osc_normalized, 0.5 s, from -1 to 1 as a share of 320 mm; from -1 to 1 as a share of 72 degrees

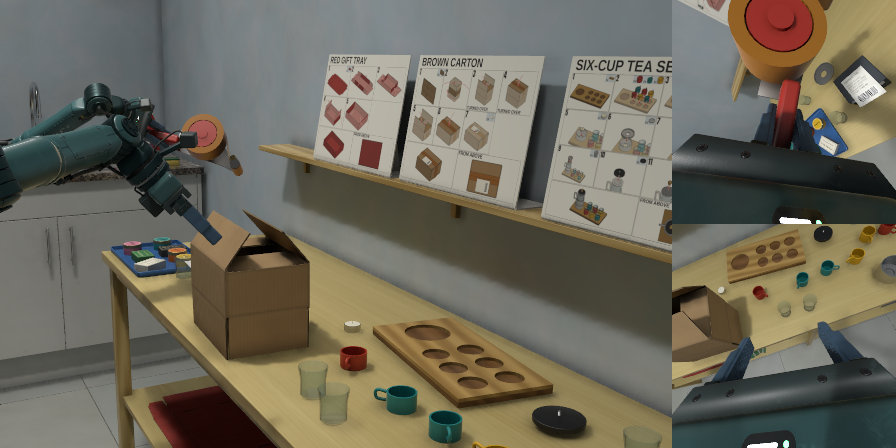R 508 -253 331, 67 0 -74, -1 -100 0, 90. L 554 503 403, 78 35 -51, -40 -35 -85, 22. Base. Camera 264 -1509 616, 35 91 -21, 94 -35 1

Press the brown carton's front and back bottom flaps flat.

[0.103, 0.325, 0.005, -0.062, -0.054, 0.222, -0.71, 0.076, -0.098, 0.053, 0.148, -0.043, -0.280, 1.00, 0.000, 0.000, 0.000]
